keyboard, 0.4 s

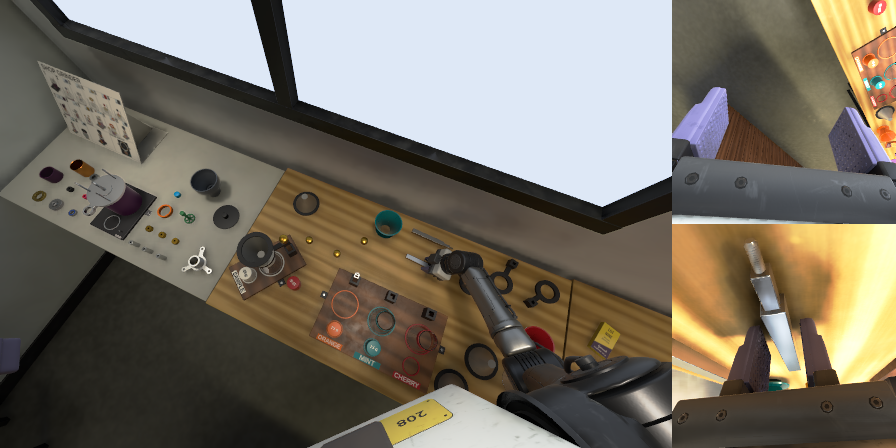R 339 941 203, -31 94 16, -47 0 -88, 30. L -438 340 -52, 0 100 0, 94 0 34, 94. Base. Head -20 69. Camera 962, 0 93 36, 100 0 0

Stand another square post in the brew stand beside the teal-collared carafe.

R> f1 x30
